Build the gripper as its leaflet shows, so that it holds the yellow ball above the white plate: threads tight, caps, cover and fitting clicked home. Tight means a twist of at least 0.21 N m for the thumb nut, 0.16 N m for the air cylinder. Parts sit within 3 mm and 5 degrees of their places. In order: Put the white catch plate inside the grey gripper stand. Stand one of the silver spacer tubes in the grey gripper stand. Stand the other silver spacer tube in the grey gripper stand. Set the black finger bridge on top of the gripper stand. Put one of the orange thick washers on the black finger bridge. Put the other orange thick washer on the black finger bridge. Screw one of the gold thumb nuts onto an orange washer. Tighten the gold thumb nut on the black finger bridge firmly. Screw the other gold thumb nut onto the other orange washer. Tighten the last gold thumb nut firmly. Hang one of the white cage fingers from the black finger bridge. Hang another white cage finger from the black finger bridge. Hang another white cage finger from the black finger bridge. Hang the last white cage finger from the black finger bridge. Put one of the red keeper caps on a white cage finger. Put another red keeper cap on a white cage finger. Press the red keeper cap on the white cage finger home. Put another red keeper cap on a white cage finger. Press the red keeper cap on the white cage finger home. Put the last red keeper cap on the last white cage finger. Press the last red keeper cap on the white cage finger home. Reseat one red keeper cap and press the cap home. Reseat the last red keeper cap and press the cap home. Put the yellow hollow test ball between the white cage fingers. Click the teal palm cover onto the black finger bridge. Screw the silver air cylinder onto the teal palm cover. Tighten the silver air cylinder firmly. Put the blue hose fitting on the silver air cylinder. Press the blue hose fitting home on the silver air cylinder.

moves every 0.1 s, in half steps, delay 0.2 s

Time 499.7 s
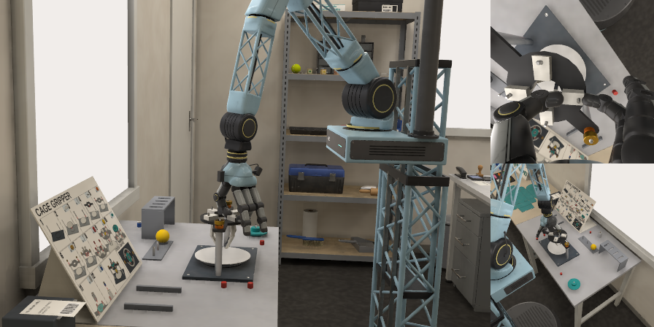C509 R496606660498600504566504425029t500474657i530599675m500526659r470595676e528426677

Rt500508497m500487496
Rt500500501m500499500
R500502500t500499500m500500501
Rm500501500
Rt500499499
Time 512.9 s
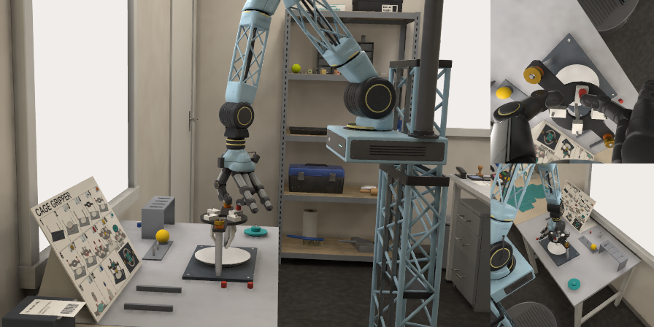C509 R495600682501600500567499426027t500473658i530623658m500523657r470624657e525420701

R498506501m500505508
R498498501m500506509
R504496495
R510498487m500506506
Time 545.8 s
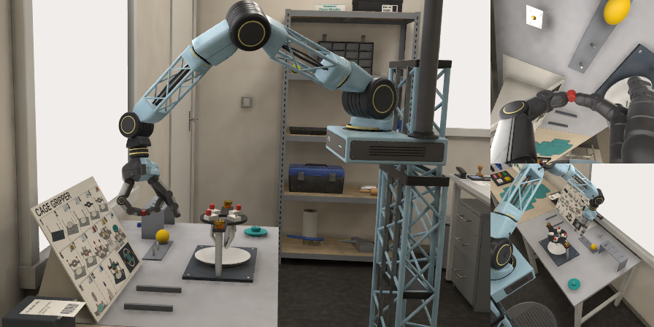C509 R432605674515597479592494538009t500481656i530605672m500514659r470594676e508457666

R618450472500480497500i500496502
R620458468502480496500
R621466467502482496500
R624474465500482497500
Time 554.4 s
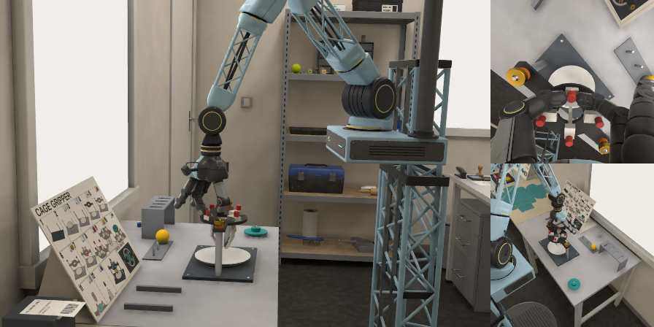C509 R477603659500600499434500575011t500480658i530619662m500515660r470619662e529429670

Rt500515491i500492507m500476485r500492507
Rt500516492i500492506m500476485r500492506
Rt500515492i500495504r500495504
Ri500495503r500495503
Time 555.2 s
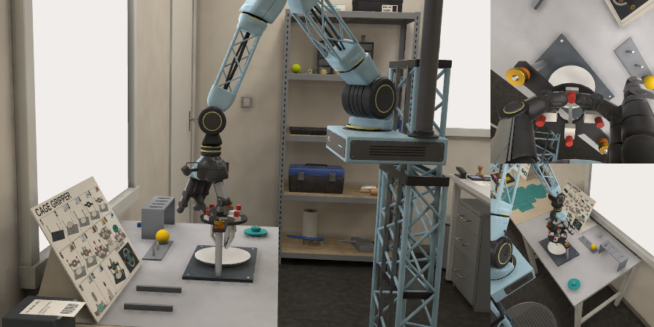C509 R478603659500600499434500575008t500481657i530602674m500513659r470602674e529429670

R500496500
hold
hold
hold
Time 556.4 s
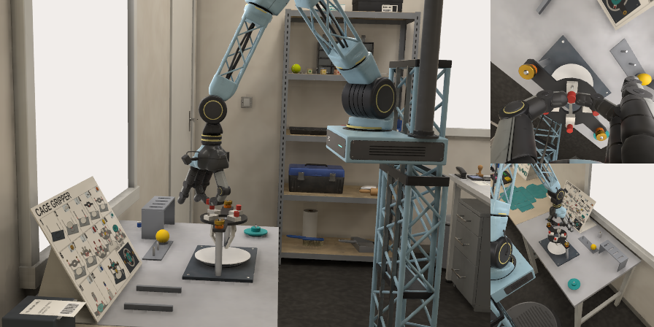C509 R478595659499600499434500575008t500481657i530601674m500513659r470601674e534424671

R498510501
R498520501
R498526501
R500524500
R500520500
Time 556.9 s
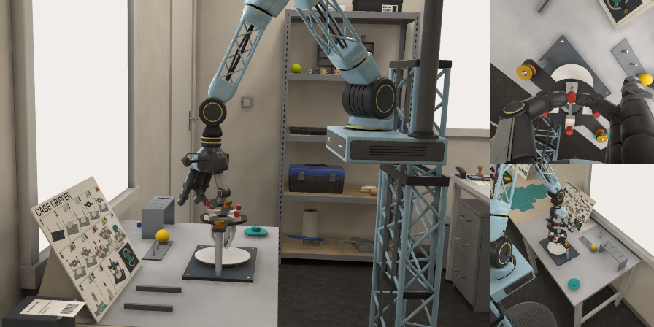C509 R477598659500600499434500575008t500481657i530601674m500513659r470601674e532427670

R500518500
R500512500
hold
hold
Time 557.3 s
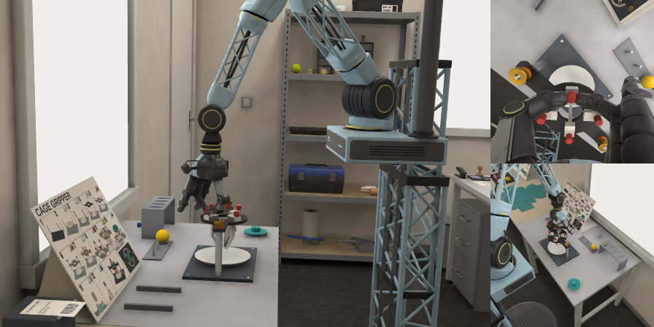C509 R477602659500600499434500575008t500481657i530601674m500513659r470601674e529429670

R498502501t500511494i500505497m500481489r500505497
R498506501t500504498i500502499m500493497r500502499
Rt500499500i500501500m500499500r500501500
Ri500499500m500500499r500499500
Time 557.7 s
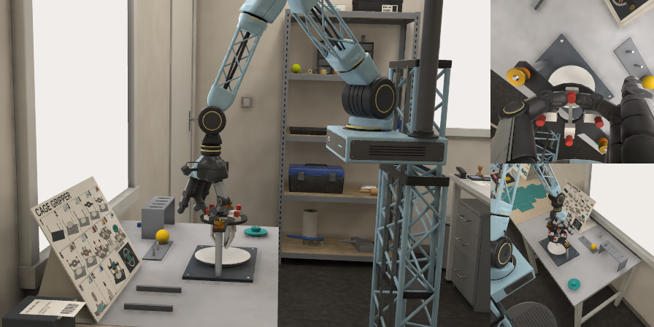C509 R477603659500600499434500575009t500481657i530602674m500513659r470602674e529429670

Rt500499500
R500500500i500498502m500500499r500498502
R500498500t500497500i500502500m500503500r500502500
R500494500t500493501i500509495m500509500r500509495
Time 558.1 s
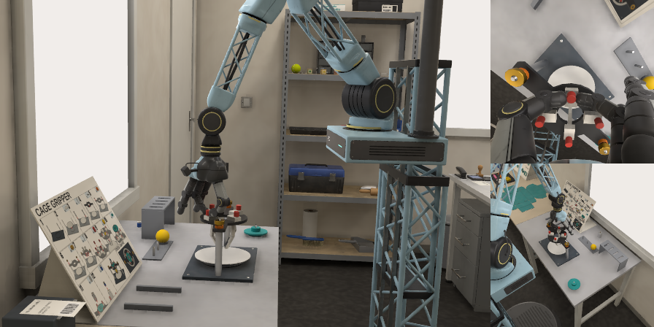C509 R477603659500600499434500575012t500479657i530601674m500515659r470601674e529430670

R500488500t500490502i500514491m500512500r500517488
R503480500t500494501i500517488m500507501r500512491
R506478495t500499500i500512491r500515488
R510482490i500505496
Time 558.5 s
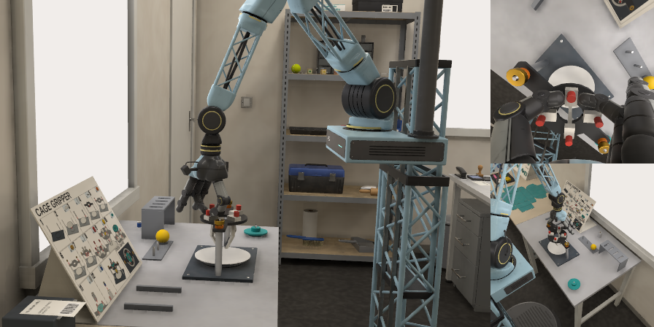C509 R477601659499600499434500575029t500472658i530611668m500525659r470610669e530428670

R517490482i500505496r500511491
R522496476i500506495r500509492
R515502483r500505496
R505510494r500504496
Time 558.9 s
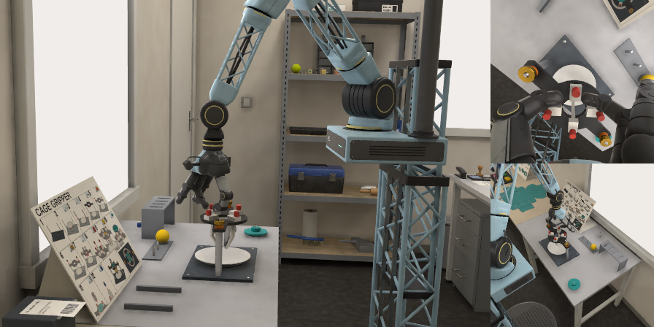C509 R480598656500600499434500575030t500472658i530620661m500526660r470620661e534426668

R498516501i500502498r500502498
R497518502
R500516500
Ri500503497
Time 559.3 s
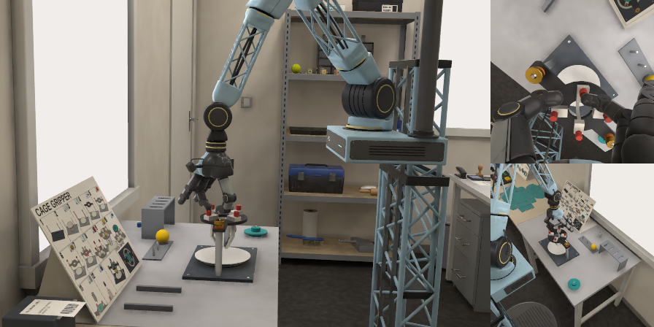C509 R481600655499600499434500575028t500472658i530623659m500524658r470624657e533427667

Ri500503497m500503505
hold
Rm500503506
Rm500504506
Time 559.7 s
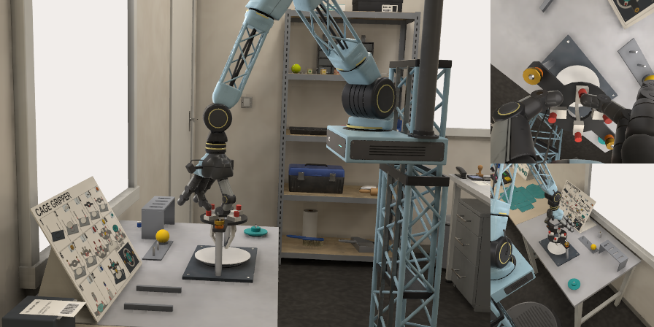C509 R481600655499600500434499575027t500472658i530622659m500523657r470625657e534427667

Rm500504507
R502514499m500505507
Rm500505507
R502516499m500506508
hold
Rm500507508
Rm500508509
Rm500509509
hold
R502514499m500510509
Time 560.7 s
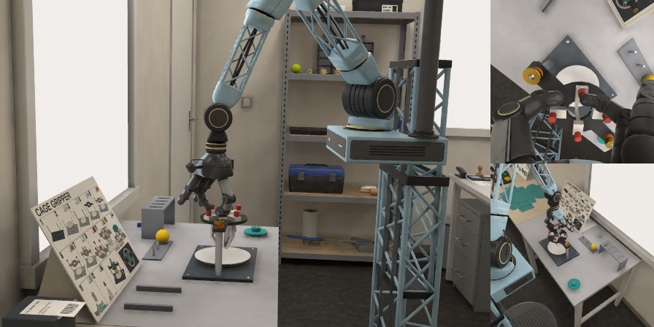C509 R481600655498600500434499575027t500472658i530622659m500523658r470625657e534427667

R503498500498508497500
R506482501498522497500m500511509
R521474504498556497500
R536472507499592498500
R545480509499608498500m500495495
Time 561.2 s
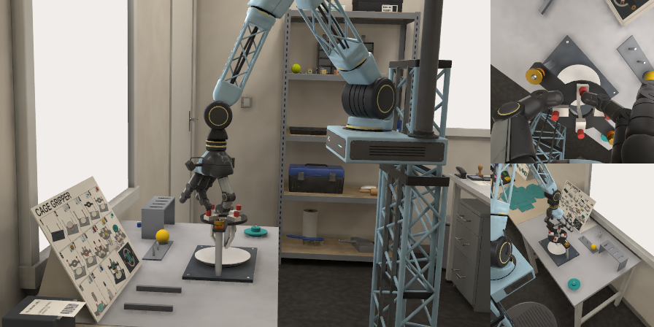C509 R482597655499600500444500583034t500472658i530622659m500531666r470625657e538425666

R545490506500610500500m500492493
R545500509500610500500
R545506509500606500500m500497497
R538512506500586500500
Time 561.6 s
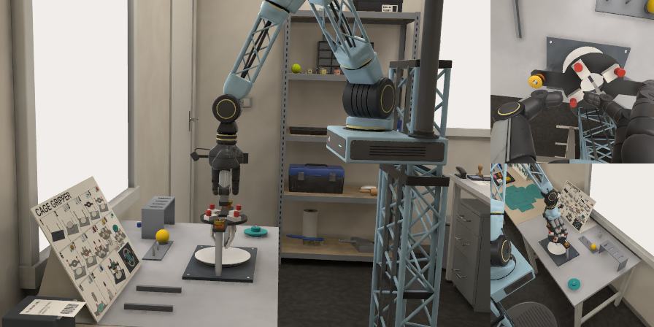C509 R491593657499600499520501598031t500472658i530622659m500527662r470625657e550423657

R526516505500562500500
R515512503502534499500
hold
hold
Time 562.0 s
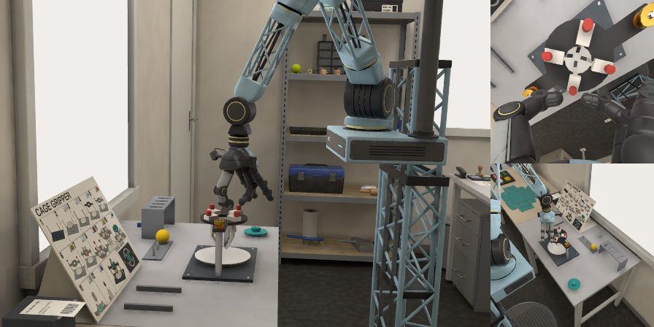C509 R498596658499600500571501571029t500473658i530622659m500525660r470625657e554425651

hold
R500510497
R501520494
R499524496
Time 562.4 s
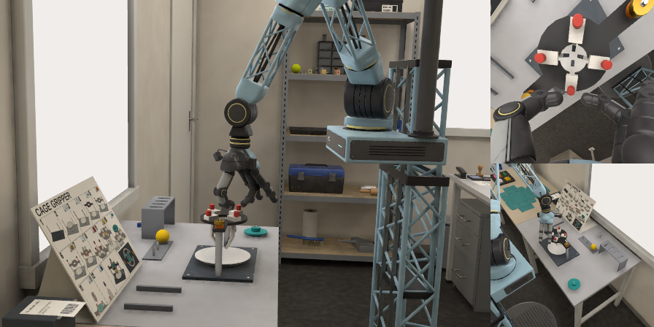C509 R498596658499600500572500570029t500473658i530622659m500525660r470625657e554425651

R499522498
R501518502
R501514502
hold
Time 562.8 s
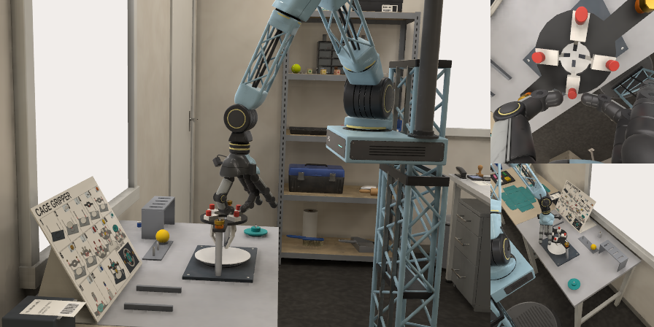C509 R498601657499600501572500570029t500473658i530622659m500525660r470625657e551428649

R498502501
R500500500
hold
Ri500503498m500498500
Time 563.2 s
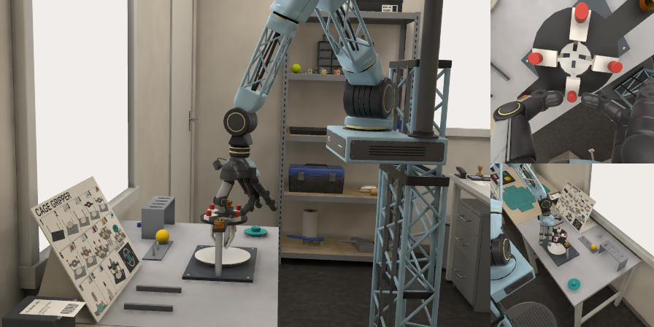C509 R498602657499600500571500570029t500473658i530622659m500525660r470625657e550429650

Rt500504500m500495500
Rm500495500
Rt500504500m500495500
Rt500504500m500495500
Rm500495500
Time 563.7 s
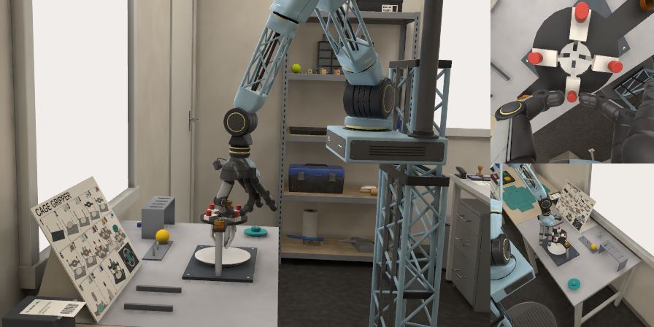C509 R498602657499600500571500570021t500476658i530624657m500520660r470625657e550429650

Rt500504500m500495500
Rt500504500m500495500
Rt500504500m500500499
Rt500502498i500499501m500495497r500499501
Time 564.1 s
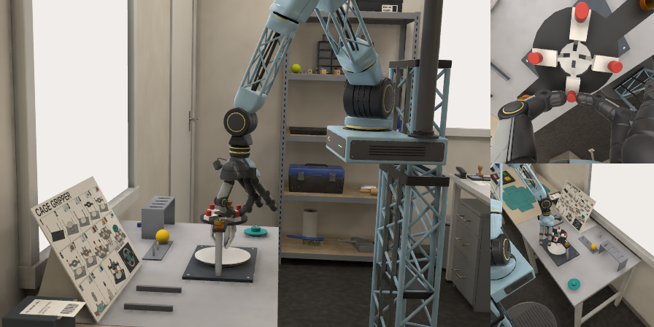C509 R498602657499600500571500570013t500479659i530625657m500515661r470625657e550429650

Rt500508494i500494505m500484491r500494505
Rt500513491i500493506m500476485r500493506
Rt500514491i500492506m500475484r500492506
Rt500515492i500492506m500474484r500492506
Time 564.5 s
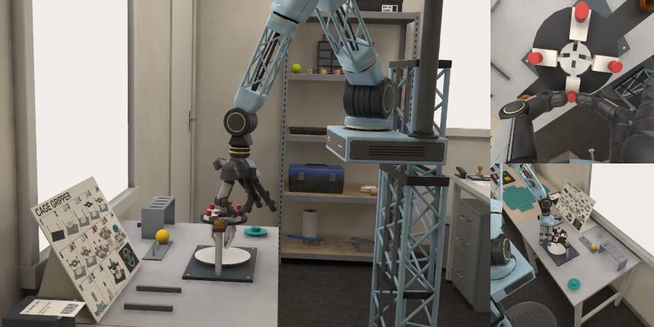C509 R498603657499600500571500570009t500481657i530620661m500514659r470620661e550429650

Ri500492506r500492506
Ri500492505r500492505
Ri500492505m500474483r500492505
Ri500492505r500492505
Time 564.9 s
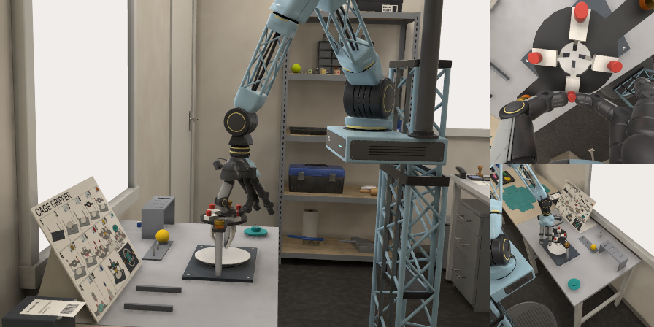C509 R498602657499600500572500570009t500482657i530610668m500514660r470611668e550429650

Ri500492505r500492505
Ri500492504r500492505
Ri500493504r500494503
hold
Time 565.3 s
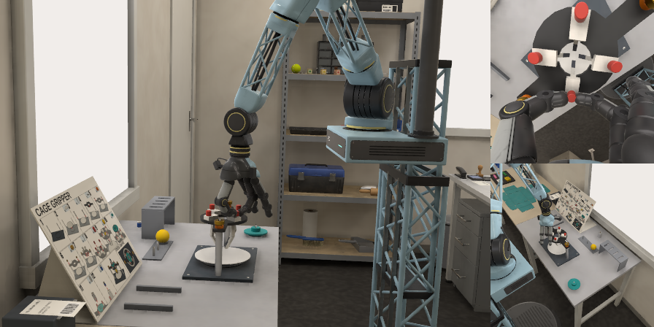C509 R498602657499600500572500570008t500482657i530601674m500514660r470601674e550429650

Ri500496502
R498498501i500498501r500498501
hold
R500498500
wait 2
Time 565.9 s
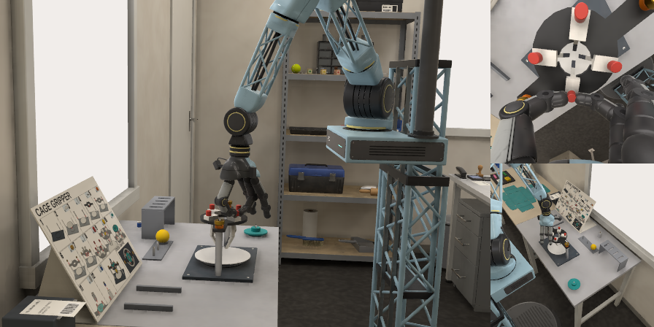C509 R498602657499600500572500570008t500482657i530595676m500514660r470596676e550429650

hold
R498486501
R500470500
R500464500
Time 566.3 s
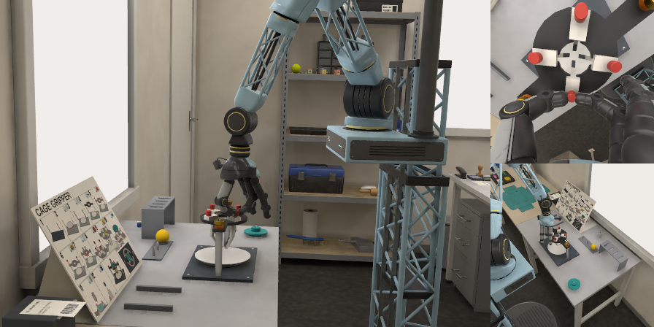C509 R498601657499600500572500570008t500482657i530595676m500514660r470595676e551428650

R500468500
R498482501
hold
R501500502
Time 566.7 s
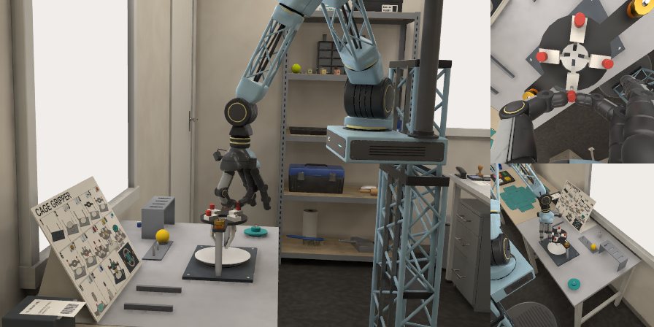C509 R498595657499600500571500570008t500482657i530595676m500514660r470595676e556424651

hold
R500502500
R500518500
R501534502e475520491
R501534502e474520492
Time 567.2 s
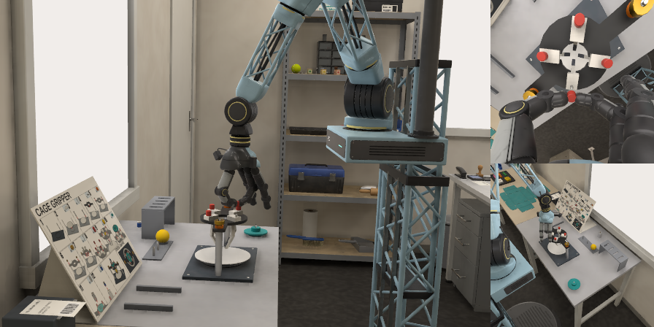C509 R498596657499600501571500570008t500482657i530595676m500514660r470595676e555425650

R500524500e480514497
R500510500e490506500
Re496502501
hold
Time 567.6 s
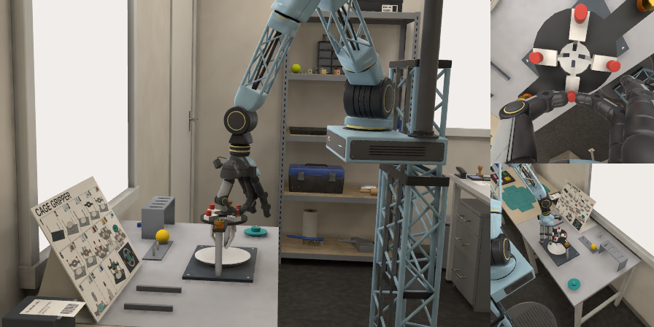C509 R498602657499600501571500570008t500482657i530595676m500514660r470595676e551429649

hold
R500504500t500511494m500479487r500499500
R500506500t500504498m500492496r500499500
Rt500499500m500499500r500501500
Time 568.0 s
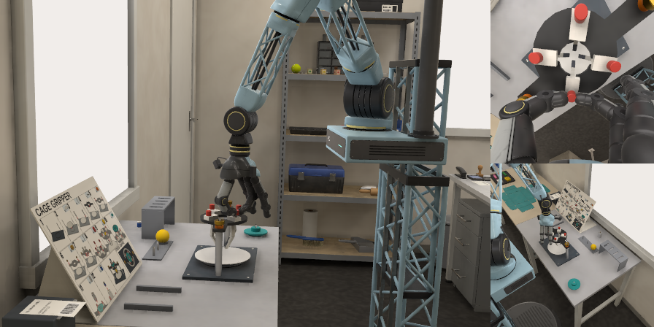C509 R498602657499600500571500570008t500482657i530595676m500514660r470595676e550429649

Rm500501500r500501500
Rt500499500
Rt500499500
Rt500497500m500502500
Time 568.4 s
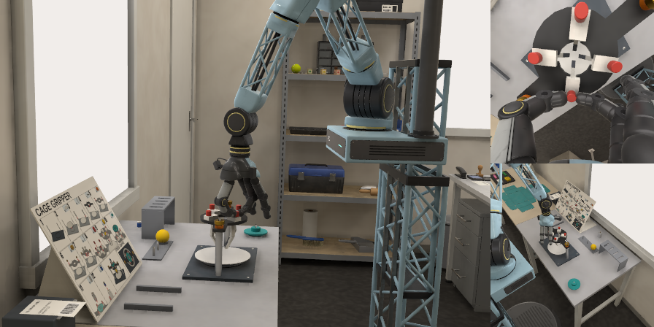C509 R498602657499600500571500570012t500480657i530595676m500516661r470596676e550429649

R501496502t500493500i500510495m500508500r500509495
R501488502t500490500i500517490m500512499r500516491
R500482500t500494500i500517490m500508499r500520487
R495480496t500499500i500515489m500503500r500516489
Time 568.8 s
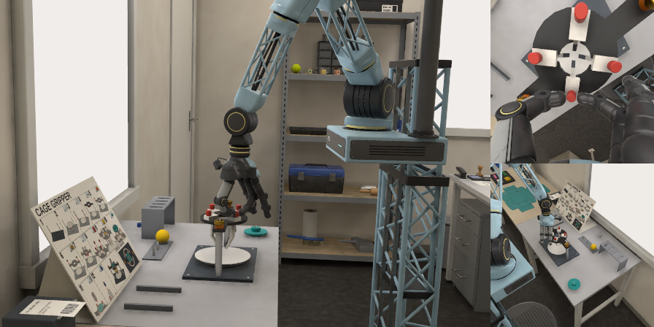C509 R499601657499600500572500570025t500474657i530604672m500522660r470604672e551428649

R490482490i500513490r500513490
R481490482i500510492r500509493
R476496478
R483504485t500500501r500502498
